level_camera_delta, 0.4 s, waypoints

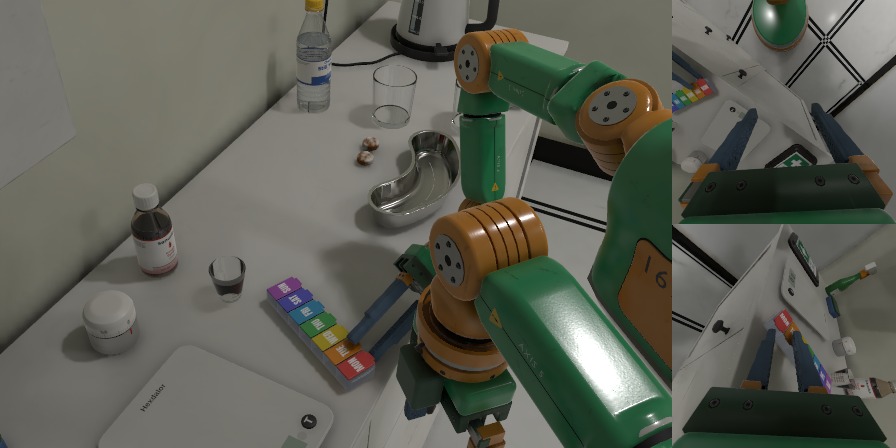R 57 672 537, -68 40 -62, -67 -69 28, 25. L 97 502 292, 0 100 0, 32 0 -95, 80. Camera 699, 2 66 75, 100 -3 0

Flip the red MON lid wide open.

R501503501486503486499 L499500501
